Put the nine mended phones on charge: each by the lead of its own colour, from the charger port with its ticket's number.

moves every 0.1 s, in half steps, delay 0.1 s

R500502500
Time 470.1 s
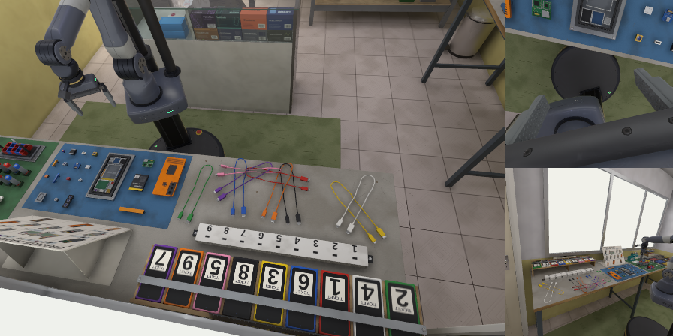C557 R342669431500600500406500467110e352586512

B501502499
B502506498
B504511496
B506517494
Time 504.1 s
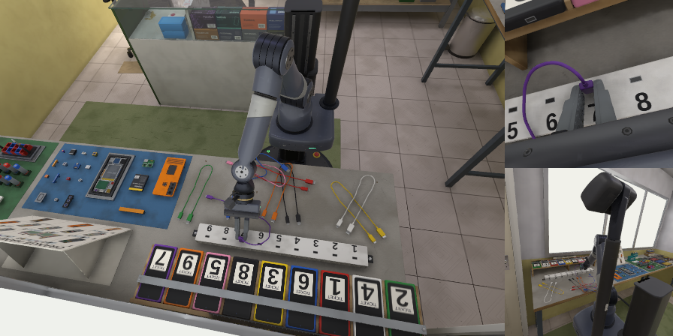C557 R473716323490570429401500515015e505612414

hold
hold
R500514500
R500506503
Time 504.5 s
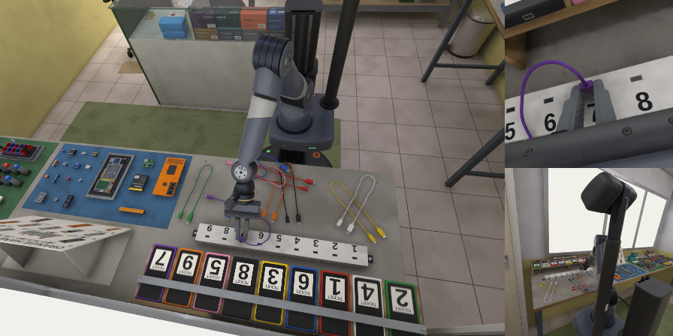C557 R473717323489570429401500515015e505613413

R500502503503500500500
hold
hold
hold
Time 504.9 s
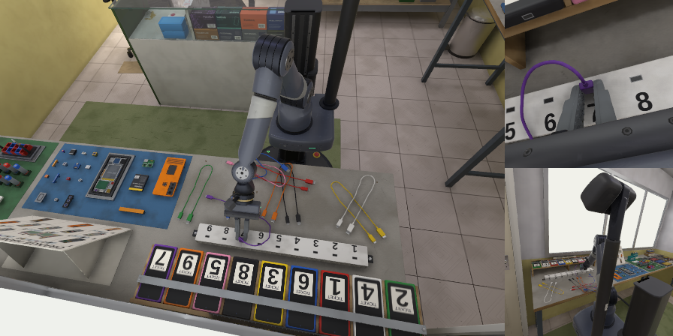C557 R473717323489571430401500515015e505613414

R500504503500500500513
hold
hold
hold
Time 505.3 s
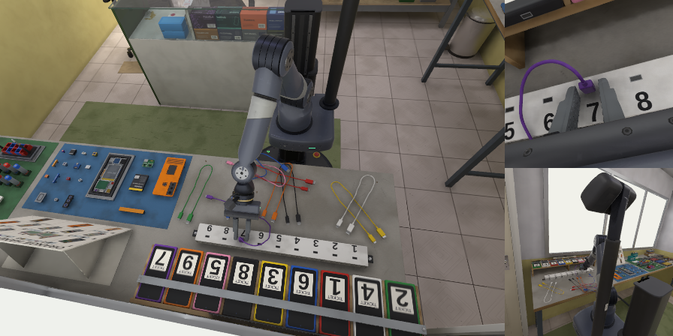C557 R473717323489571430401500515028e505613413

hold
R501500504
R501496507502500499500
R502490512504500499500
R504486517506500501500
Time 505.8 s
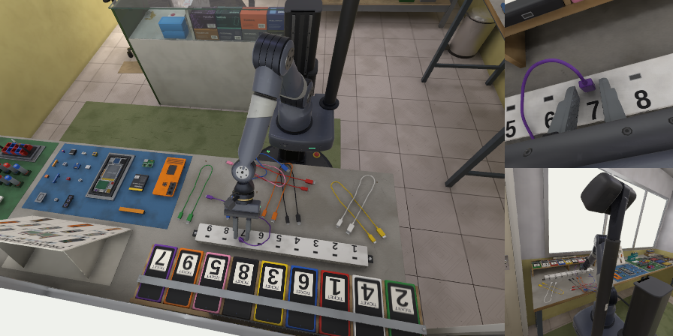C557 R473717323490572431401500515028e505612414

R505480525507500499500
R506474529510500497500
R505464535513500497500
R506456539516500497500
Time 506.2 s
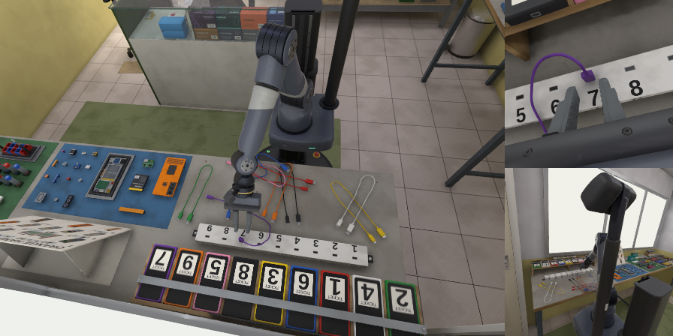C557 R474711329491576436401500515028e508609419

R505444537522500498500
R503436532526500497500
R502434524526500497500
R501440517523500497500
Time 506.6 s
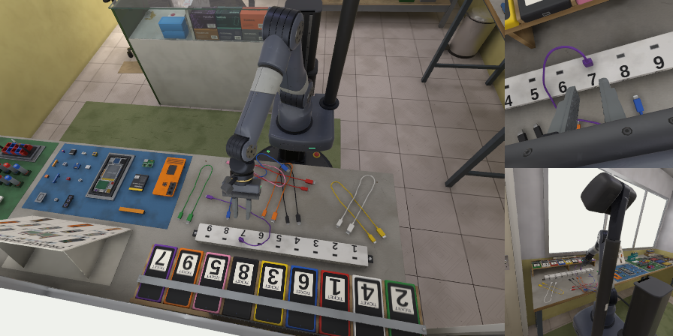C557 R475698336492586449401500515028e512603428

R502456509516500497500
R501472504510500497500
R500488503
hold
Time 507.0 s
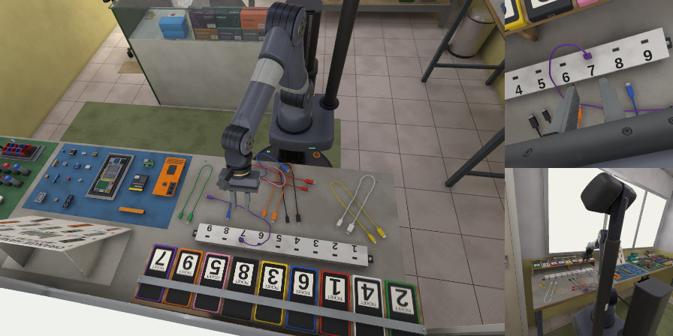C557 R475689337494591459401500515028e514602431

R501502502500500500500
hold
hold
B500499500
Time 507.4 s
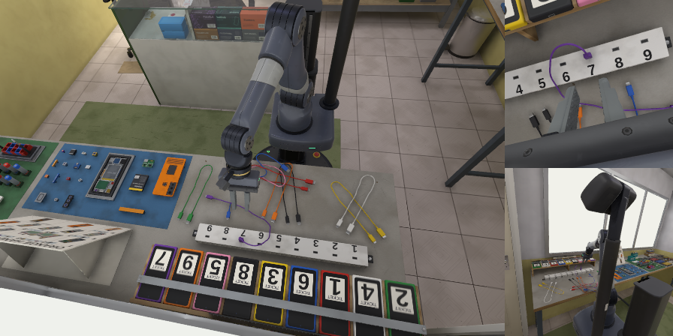C557 R475689338494591459401500515028e514602431

B500491500
B501476500
R494502502500500500500 B502461500
B503450501
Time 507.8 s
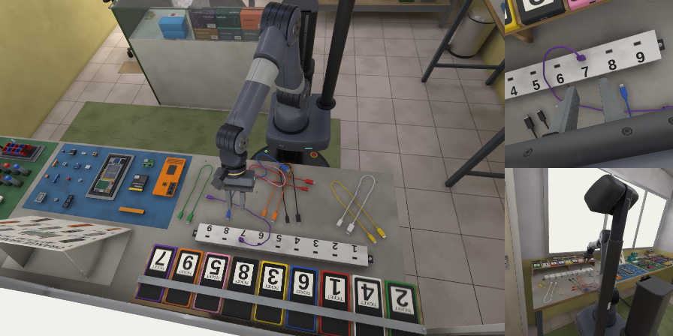C557 R469689338493591459401500515028e510602432

B503447501
B502451500
B501461500
B501476500
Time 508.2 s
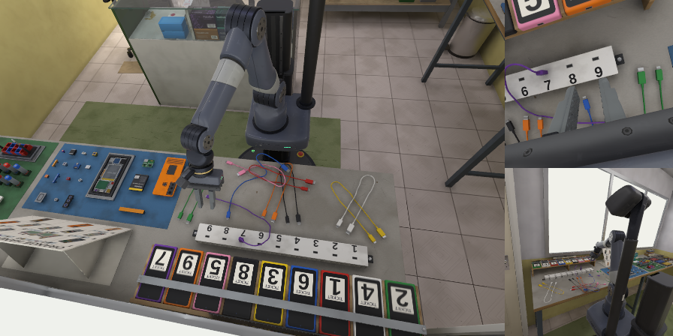C557 R447689340494591459401500515028e488602434

B501492500
hold
hold
R498502501
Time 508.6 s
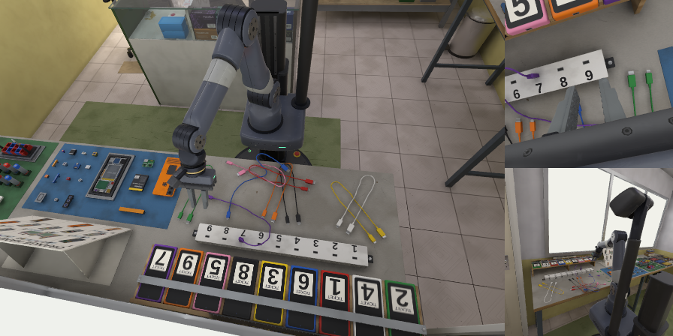C557 R444689340494591459401500515028e482602434

hold
hold
hold
R501502507502508499500
R501502514505516496500
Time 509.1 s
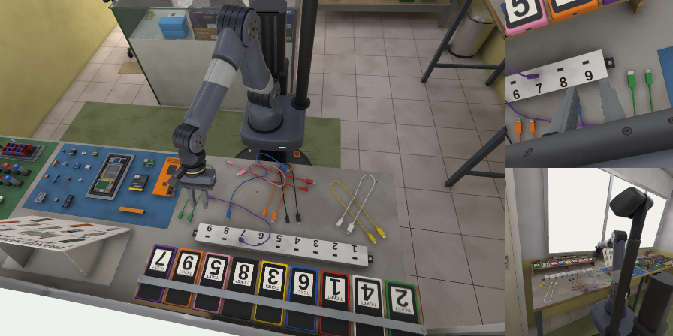C557 R443689340494591459401500515028e482602434

R503500523506528492500
R504500530510542490500
R506500539511556488500
R507500546513564487503
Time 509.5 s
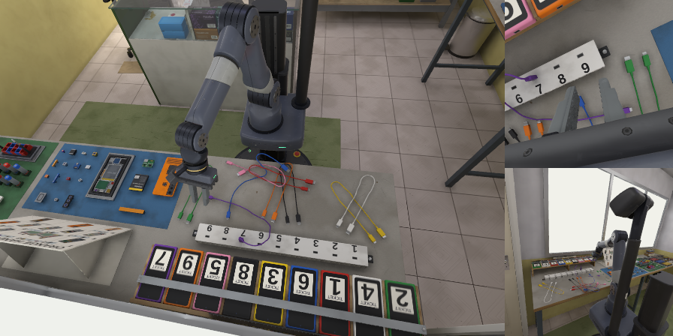C557 R444689345490593465407503535028e483601436

R506500549512568490500
R507502546512570493500
R506502542509572495500
R506502536509574498500
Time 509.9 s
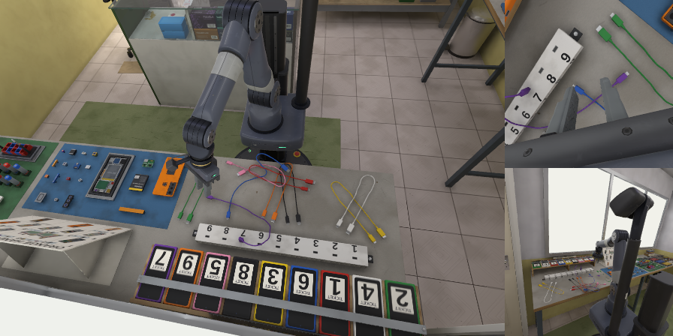C557 R445689354483597480435505576031e486600438

R503502526508576501500
R501504517507574505500
R500512516505574509500
R501522514503572510500
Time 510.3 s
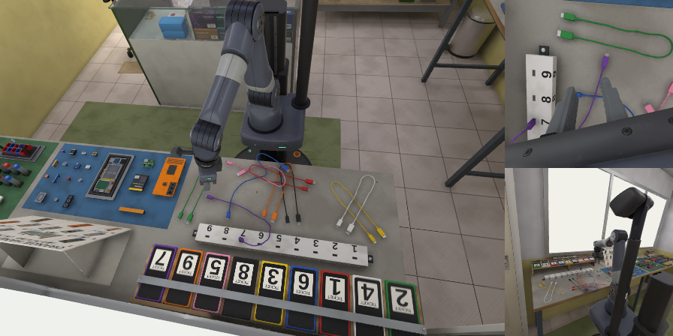C557 R446689360476597497486499599031e487601436

R501534514502562512500
R501540514500550510500
R502536512499536508500
R500528510499522506500
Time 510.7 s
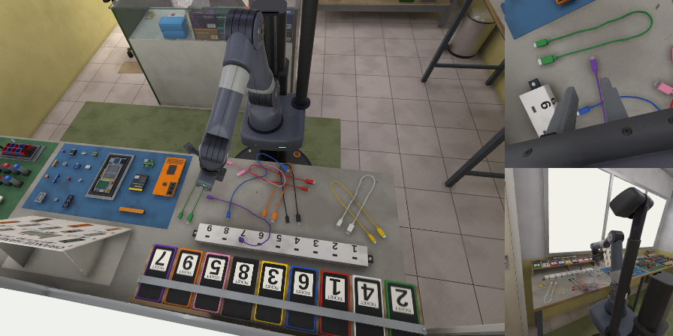C557 R446695363470595512532498595031e486603430

R499516506500510503500
R500506503
hold
R500502500500500500500
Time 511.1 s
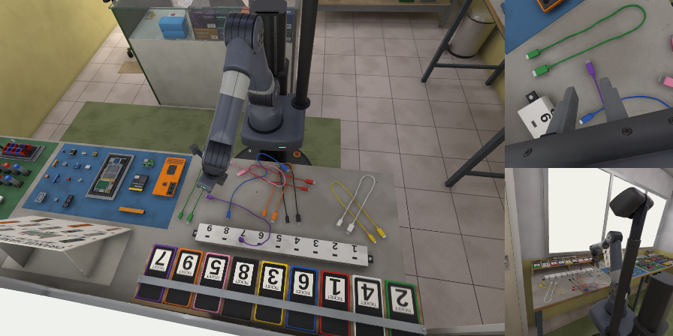C557 R447699364469594515541500591031e486604428

R498504501
R497516503
R493532504500496500497
R487556506500494500500
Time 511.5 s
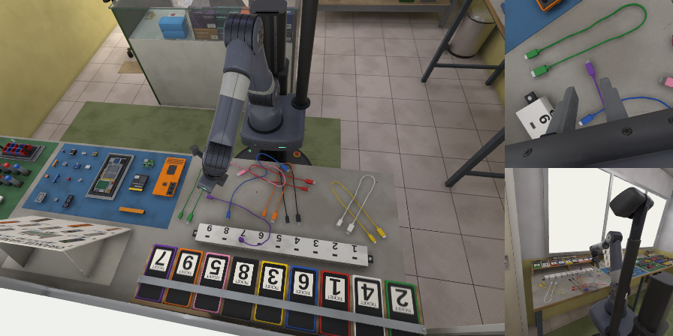C557 R446701364468594515541500591031e486604427

R482576510500494500500
R480584511499492498500
R480580511500492500500
R485562507
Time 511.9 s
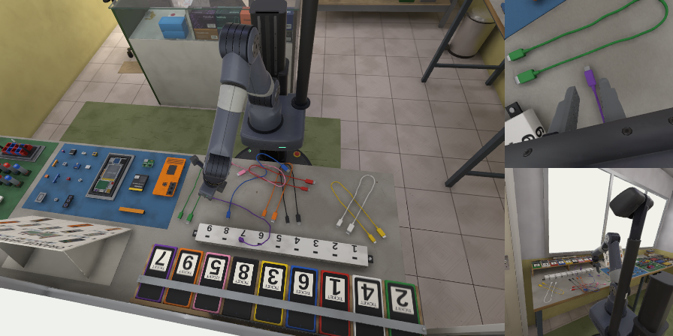C557 R442717366468594513536499593028e483607421

R491546505500498500500
R495528504
R497516503
R498508501
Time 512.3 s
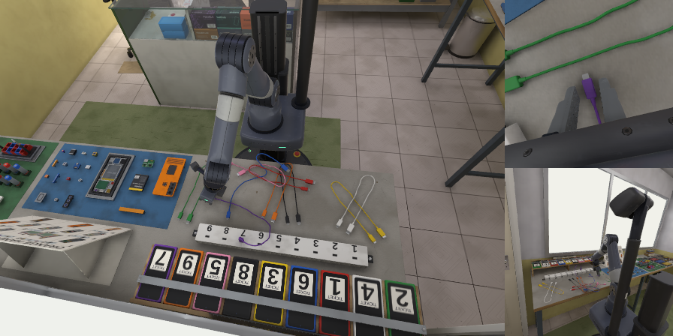C557 R440725367468594513534499594028e480611416

hold
hold
R501502502498500501472
hold
hold
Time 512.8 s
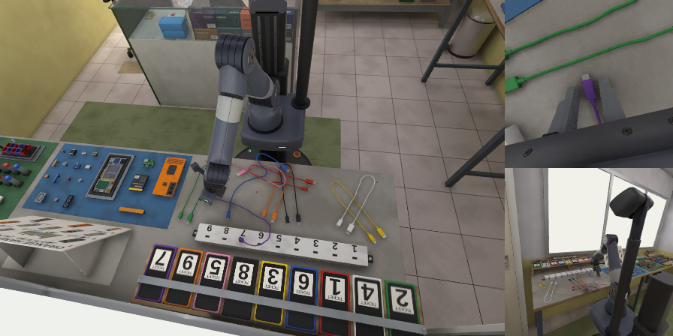C557 R440726367467594512534499594024e480611416

hold
hold
hold
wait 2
R498492501
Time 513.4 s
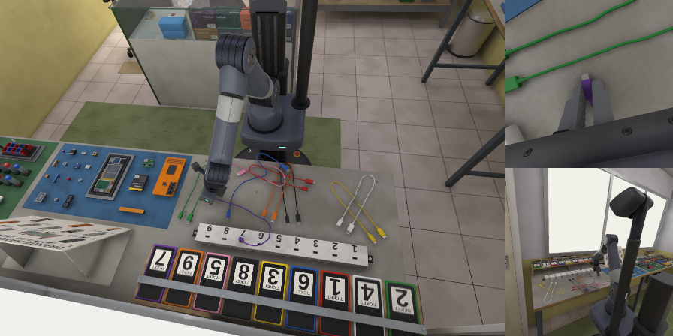C557 R441726367467594512534500594012e480611416

R498482501499498498500
R500462500500494497500
R497442497502488496500
R495416491501478494500
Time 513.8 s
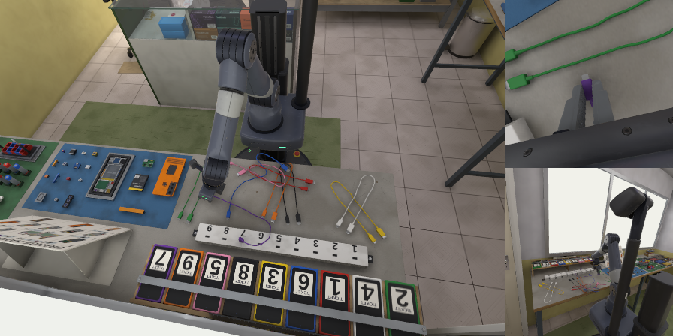C557 R440720367468594511531499595012e481609419

R494394489502470493500
R491382486501462492500
R489382480501454492500
R484398471501446492500
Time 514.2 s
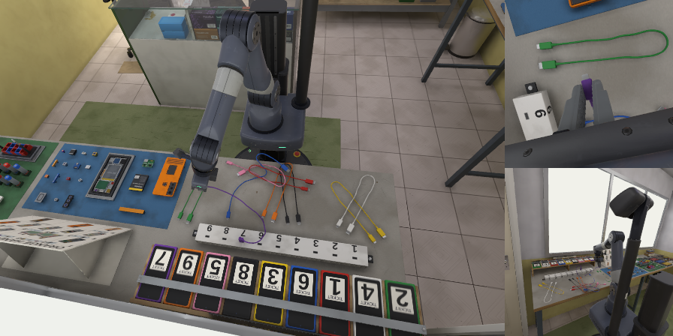C557 R439696363472596504507498600012e483603430

R479428465501442492500
R472460456499438493500
R465486448498434494500
R462506441495432497500
